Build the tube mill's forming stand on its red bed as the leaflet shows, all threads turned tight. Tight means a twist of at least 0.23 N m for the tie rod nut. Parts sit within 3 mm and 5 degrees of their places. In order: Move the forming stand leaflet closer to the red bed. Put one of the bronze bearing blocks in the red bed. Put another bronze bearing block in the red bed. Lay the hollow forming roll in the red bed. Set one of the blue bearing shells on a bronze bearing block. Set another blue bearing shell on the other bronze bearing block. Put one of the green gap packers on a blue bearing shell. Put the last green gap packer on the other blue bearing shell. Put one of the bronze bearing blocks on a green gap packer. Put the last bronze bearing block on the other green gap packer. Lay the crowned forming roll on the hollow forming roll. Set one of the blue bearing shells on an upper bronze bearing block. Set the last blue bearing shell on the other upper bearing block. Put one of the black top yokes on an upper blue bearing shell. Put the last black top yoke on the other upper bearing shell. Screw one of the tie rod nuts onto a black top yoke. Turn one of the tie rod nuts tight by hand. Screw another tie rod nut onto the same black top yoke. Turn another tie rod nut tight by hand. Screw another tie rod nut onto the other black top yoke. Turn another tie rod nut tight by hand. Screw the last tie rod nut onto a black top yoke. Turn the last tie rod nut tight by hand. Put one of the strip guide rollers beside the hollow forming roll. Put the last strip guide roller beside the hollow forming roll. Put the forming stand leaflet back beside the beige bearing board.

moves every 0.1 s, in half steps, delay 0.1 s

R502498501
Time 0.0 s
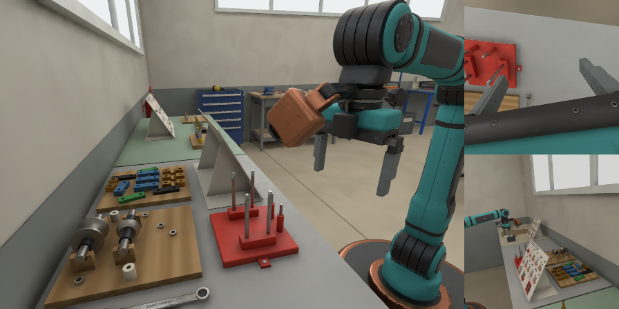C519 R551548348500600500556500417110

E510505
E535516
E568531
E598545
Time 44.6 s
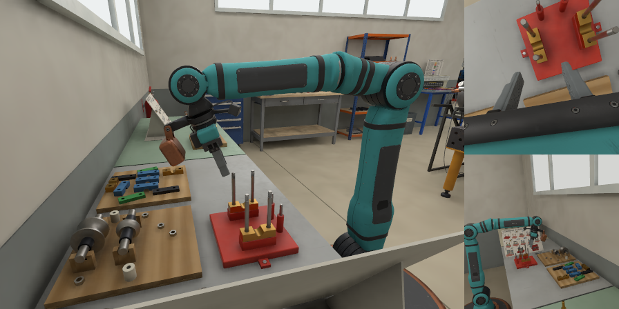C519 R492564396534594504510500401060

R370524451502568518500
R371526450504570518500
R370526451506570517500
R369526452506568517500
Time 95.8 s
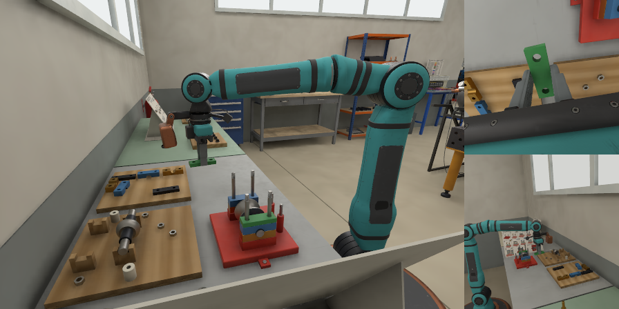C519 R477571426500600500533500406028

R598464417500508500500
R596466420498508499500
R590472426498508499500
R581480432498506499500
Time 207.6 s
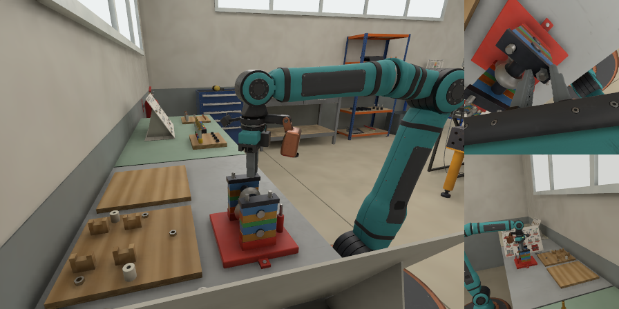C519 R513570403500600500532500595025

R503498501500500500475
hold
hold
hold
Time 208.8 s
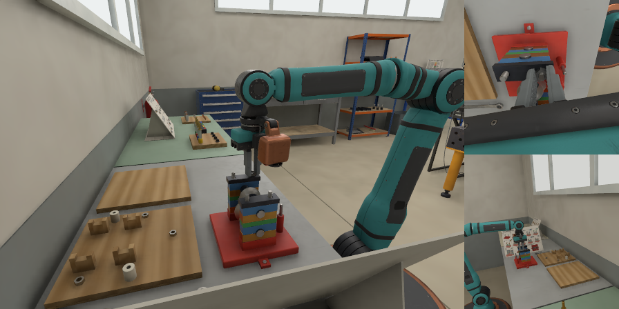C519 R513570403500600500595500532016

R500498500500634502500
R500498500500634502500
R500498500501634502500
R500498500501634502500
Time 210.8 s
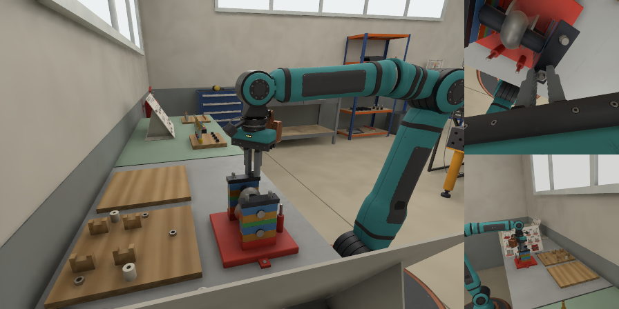C519 R513570403500600500422500563016

hold
hold
hold
R502498501500500500510
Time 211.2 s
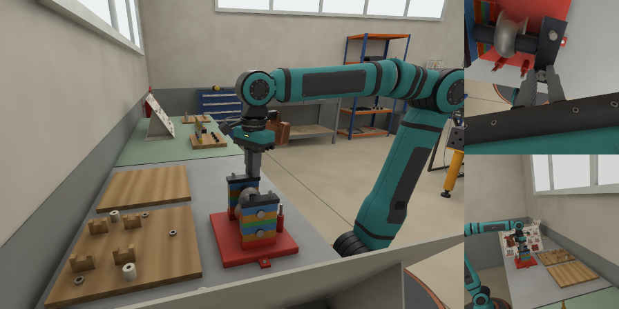C519 R513570403500600500434500575016

R502498501500500500509
hold
hold
R502498501500490500500
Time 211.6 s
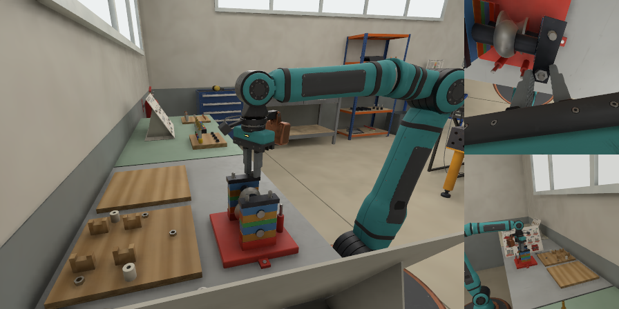C519 R513570403500600500434500575025

R502498501500450500500
R501498501500406500500
R503498500500376500500
R503498501500368500500
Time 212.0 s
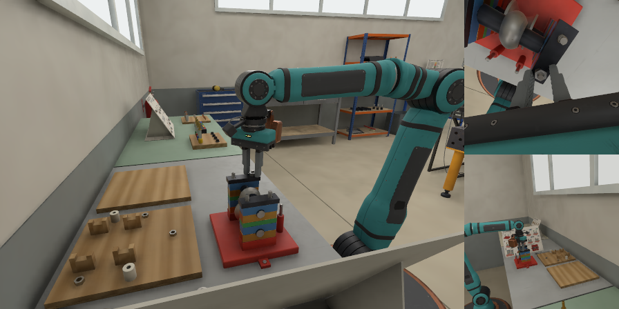C519 R513570403500600500412500547025

R502498499500366500500
R502498500500366502500
R502498500500366502500
R504498501500366502500
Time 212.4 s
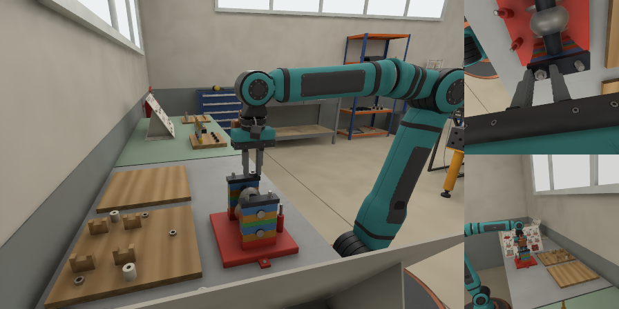C519 R513570403500600500406500467025

R502498501500366500500
R502498501500366500500
R501498502500366500500
R503498501500366500500
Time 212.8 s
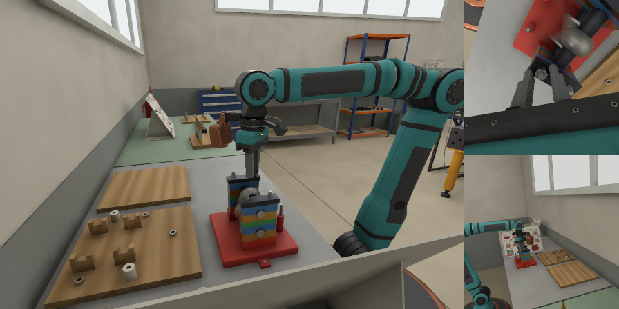C519 R513570403500600500461500408025

R503498501501366502500
R502498500500366500500
R502498500500366500500
R502498501500366500500
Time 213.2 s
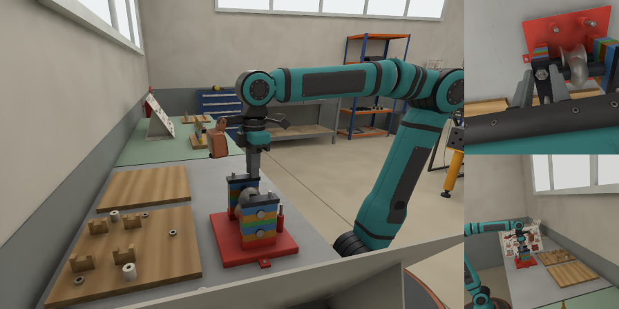C519 R513570403500600501541500409025

R502498501500366500500
R501498501499366499500
R503498500499366498500
R502498499500366500500
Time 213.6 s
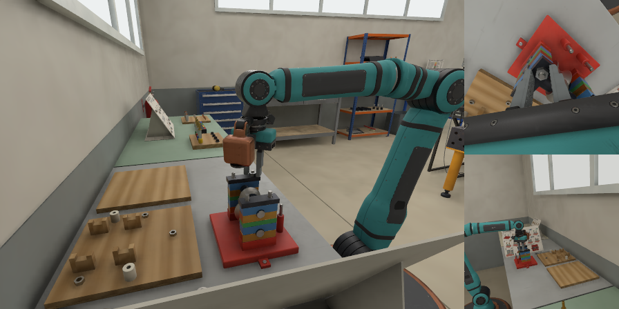C519 R513570403500600500595500469025

R502498500500366500500
R502498500500366500500
R502500502500366498500
R502498501500366500500
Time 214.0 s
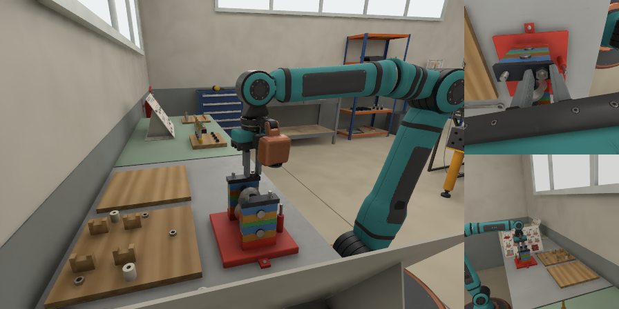C519 R513570403500600500587500550025

R502498501500372500500
R501498499500408500500
R502498499502452499500
hold
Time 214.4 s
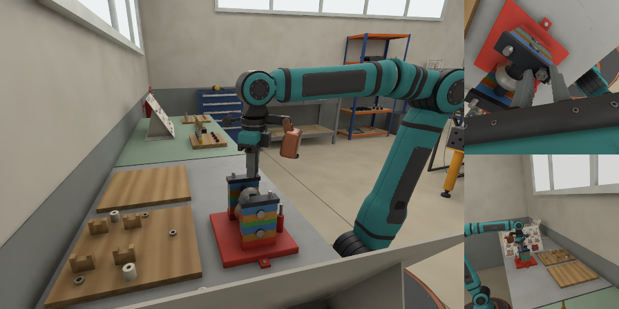C519 R513570403500600500535500594025

hold
R503498501
R503498501500500500475
hold
hold
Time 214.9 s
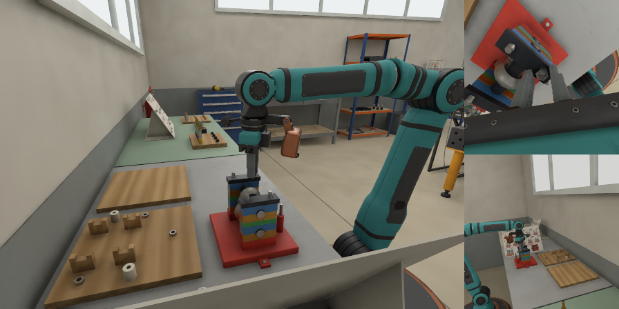C519 R513570403500600500532500595024

hold
R500498500498506501500
R500498500498542501500
R500498500500586500500
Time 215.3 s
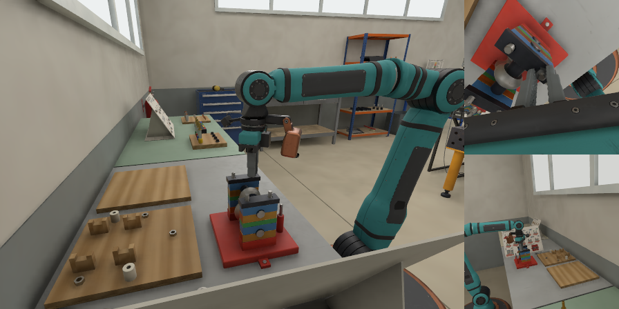C519 R513570403500600500535500594016

R500498500500620500500
R500498500500632500500
R500498500500634503500
R500498500500634503500
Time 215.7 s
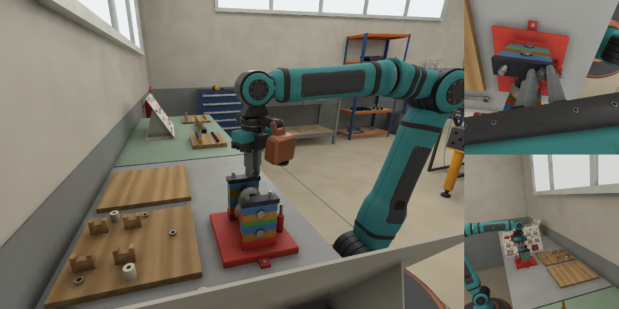C519 R513570403501600500587499549016

R500498500499636502500
R500498500500636502500
R500498500500636502500
R500498500500636502500
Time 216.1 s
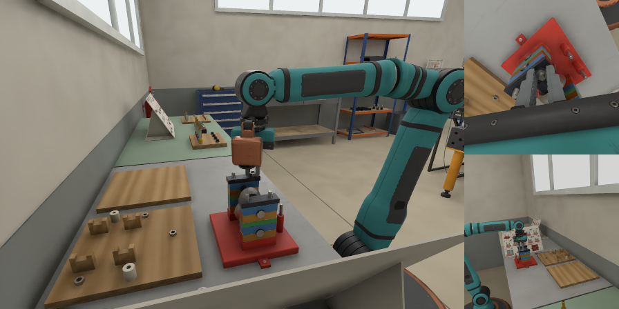C519 R513570403501600500595499469016

R500498500501636502500
R500498500501634502500
R500498500500634503500
R500498500501634503500
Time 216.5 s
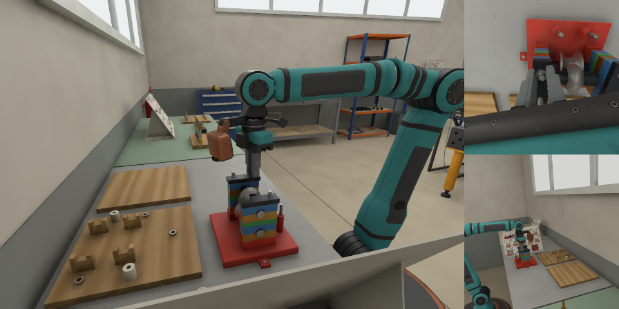C519 R513570403501600500541499409016

R500498500501636503500
R500498500502636502500
R500498500502636502500
R500498500501636502500
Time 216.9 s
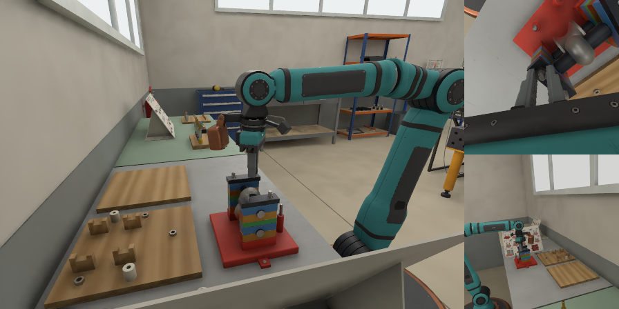C519 R513570403500600500460500408016

R500498500500632500500
R500498500500620500500
R499498502500604500500
R499498502500588500500
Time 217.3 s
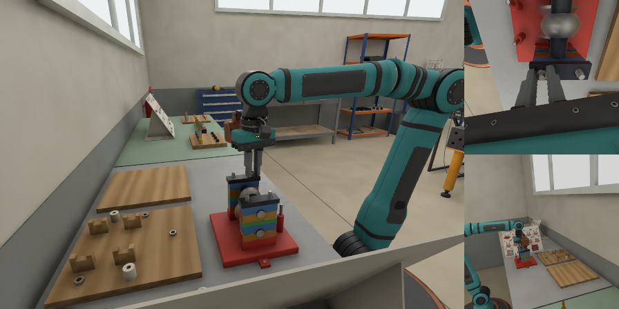C519 R513570403500600500407500462016

R499498502500576500500
R500498502500566500500
R500498502500556500500
R500498500500544502500
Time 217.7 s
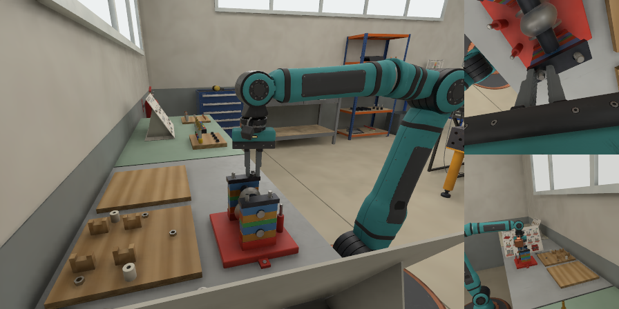C519 R513570403500600500400500506016

R500498500500532502500
R500498500500520502500
hold
R500498502500506500500
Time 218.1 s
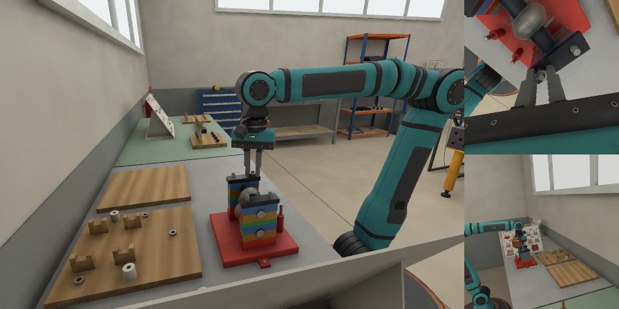C519 R513570403500600500402500522017

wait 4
R502498501500500500500
hold
hold
hold
R502498501500500500510
hold
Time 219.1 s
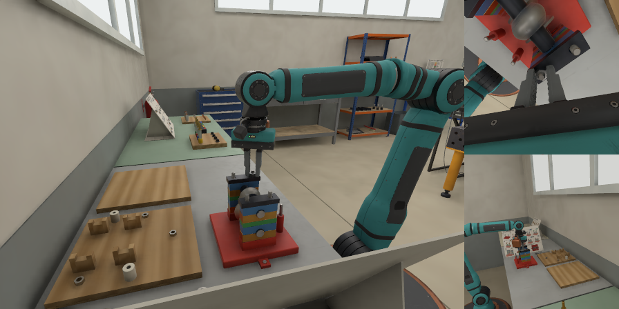C519 R513570403500600500403500523017

hold
hold
R500490500500502500500
R500472500
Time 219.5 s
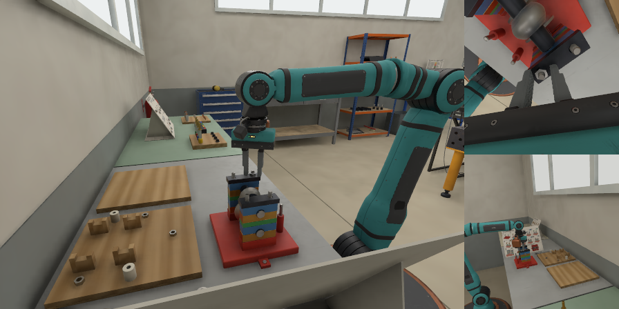C519 R513570403500600500403500523027

R493458497500494500500
R477454491500474502500
R458464485500452500500
R441476480500434500500
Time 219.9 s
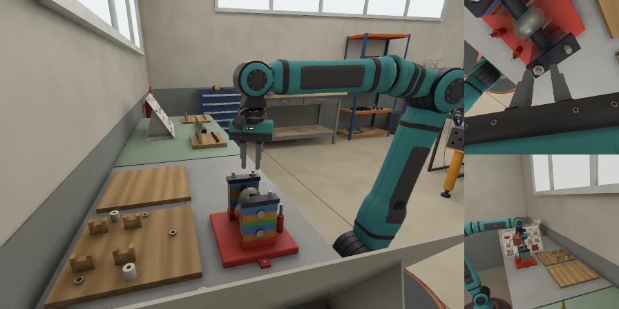C519 R511564402500600500401500514027

R438486480500428500500
R448494482500438500500
R458496485500448502500
R458498484500448502500
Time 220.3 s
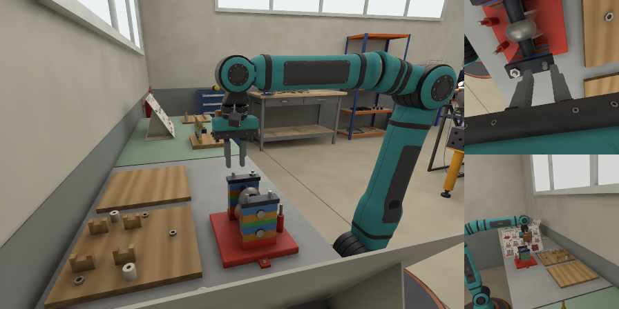C519 R500562399501600500403501474027

R449500482499438502500
R438504478500424500500
R430508475500414500500
R430512474500410500500
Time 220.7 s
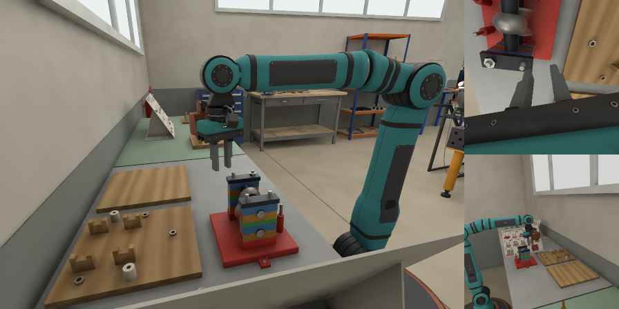C519 R491562395500600500422500438027

R434516475500410500500
R437520477500410500500
R439524477498410501500
R442530477498408501500
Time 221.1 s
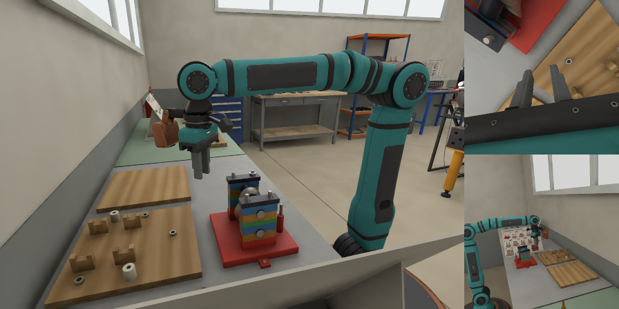C519 R478566391501600501467501406027

R446536478498408501500
R449542478500408502500
R454548481500412502500
R460552483500416502500
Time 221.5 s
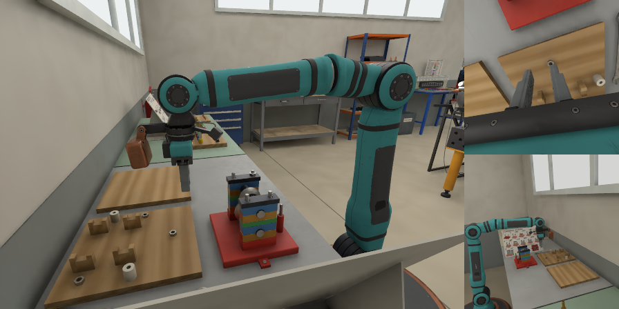C519 R468573387500600500523500403027

R469550486500426500500
R479540488500442500500
R485538491500450500500
R483546490499446502500
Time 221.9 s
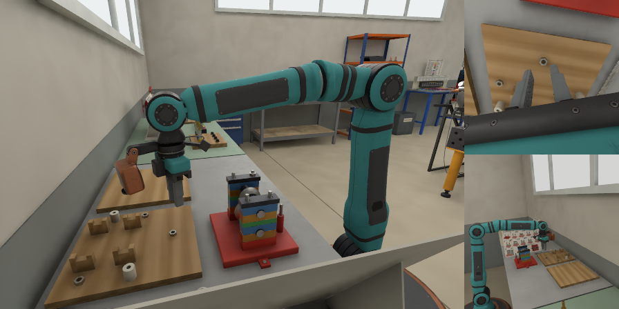C519 R463581384500600501562500421027

R482558490500442500500
R484562490500450500500
R489552493499464498500
R496530498
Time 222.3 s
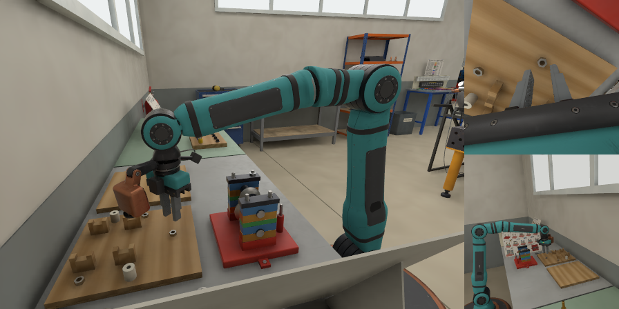C519 R459592382500600501584500445027

hold
hold
hold
R502512499
R502524499
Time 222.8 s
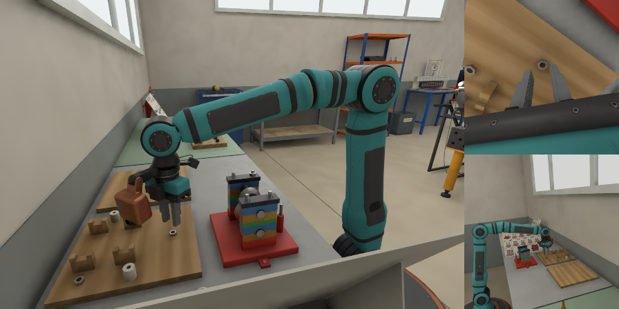C519 R459594382500600500586500450027

R502534499
R503534501
R503532501
R503524501
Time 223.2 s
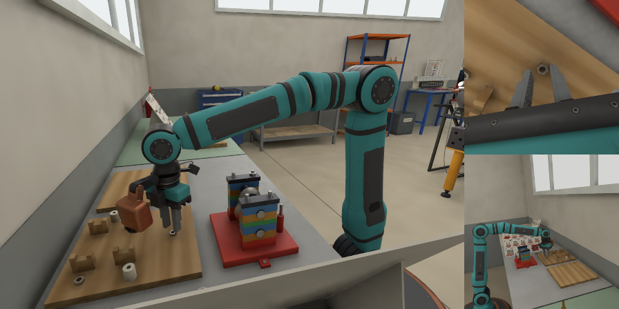C519 R459600382500600500586500450027

hold
R503504501
hold
hold
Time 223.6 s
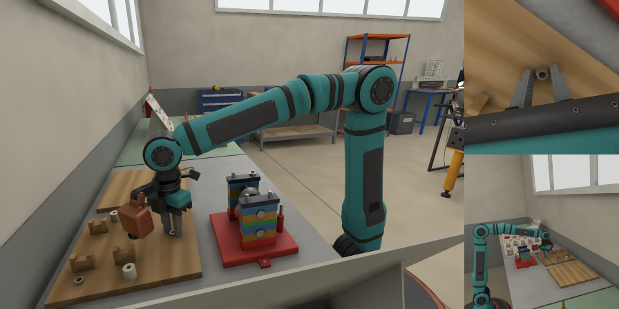C519 R459603382500600500586500450027

hold
R500498500501500502473
hold
hold
R503498501
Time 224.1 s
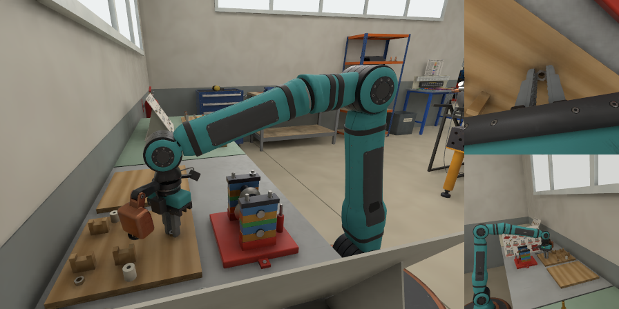C519 R459603382500600500586500450016

R504484502500498500500
R504458502500494500500
R507436505500486500500
R512428509500472500500
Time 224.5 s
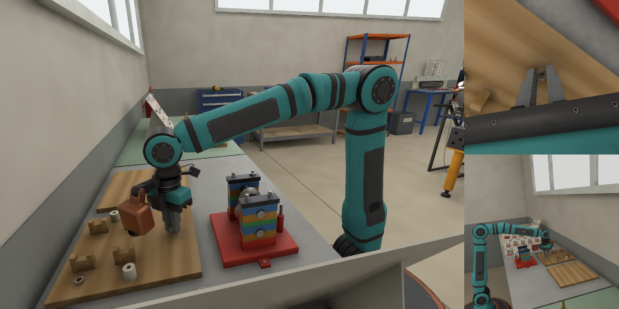C519 R459599382500600500588500452016

R517432514500460500500
R520442515500456500500
R528446517500448500500
R541440523499434498500
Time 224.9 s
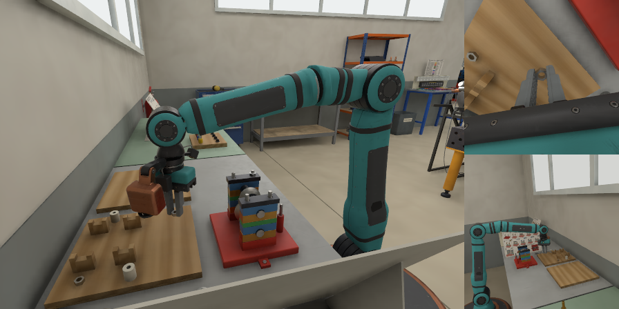C519 R462588385499600500596501473016

R556434528500420500500
R568432532500412500500
R578438533502410500500
R582442533502408498500
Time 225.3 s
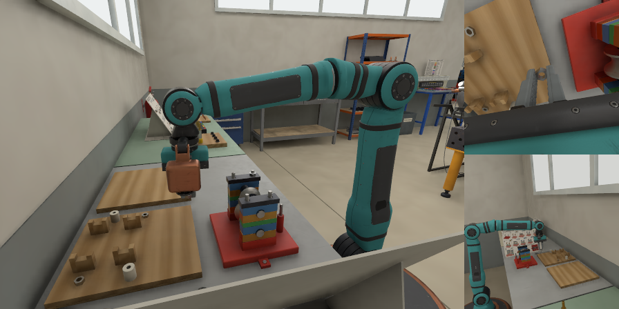C519 R472577389499600500597501522016

R581448531502412499500
R575454528501420498500
R566464524501434498500
R553472518501448498500
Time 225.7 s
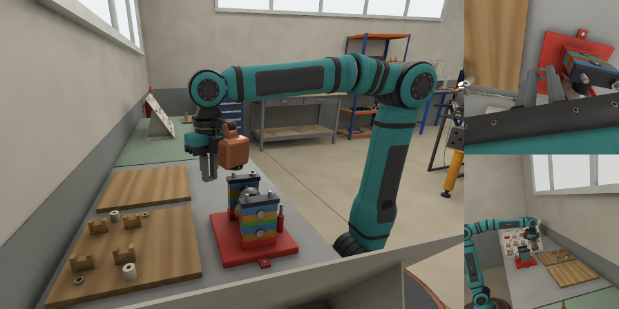C519 R485568395499600500573501568016

R551476518501452499500
R558476522500444500500
R558484522500444500500
R547498516500456500500
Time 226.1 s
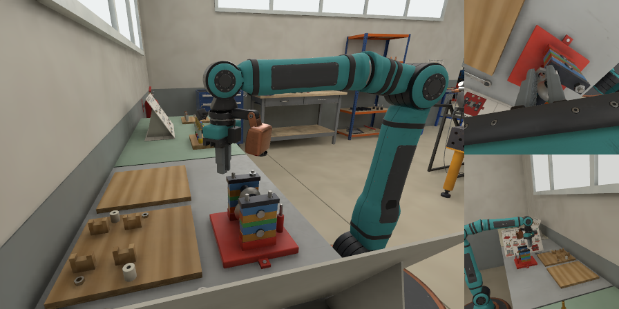C519 R495564398499600500546500589016

R527510510502474499500
R512508504
hold
hold
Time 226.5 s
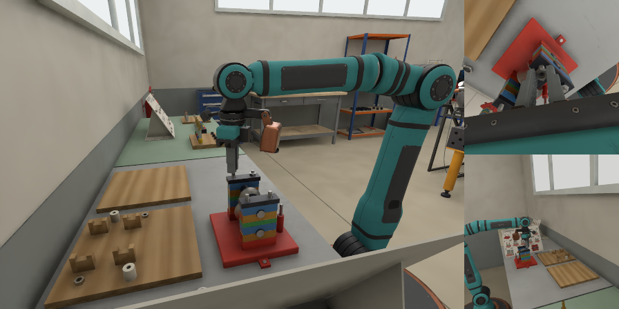C519 R499566400500600501532500595016

hold
R503502501
R501506502
R501510502
R500510500
R502512499
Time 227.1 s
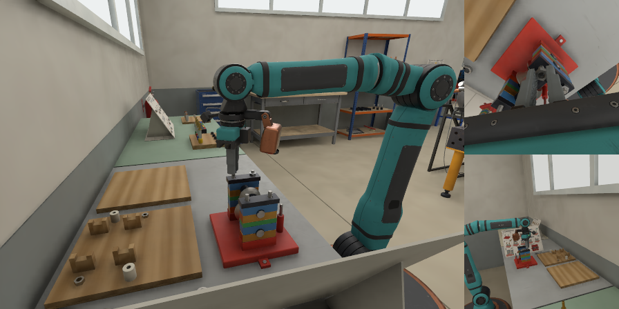C519 R499567400500600501532500595016

R502514499500508500500
R503510501498546501500
R503504501498590501500
R502500504500620500500
